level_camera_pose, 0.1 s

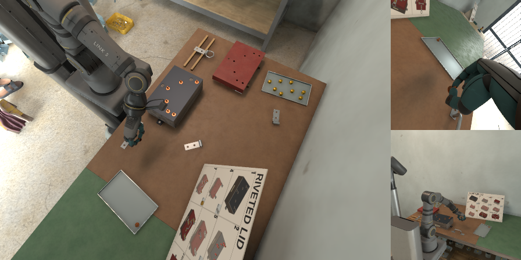R -206 609 190, -2 99 -13, -44 -12 -89, 0, tips 15 30 90, 16 45 91, 6 37 56. Base. Camera 702, -1 94 35, 100 1 0
R448652297498599487456488411000t500500500i500500500m500500500 B500500500

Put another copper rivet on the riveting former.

R460649314500599487468488406000t501503499i500497499
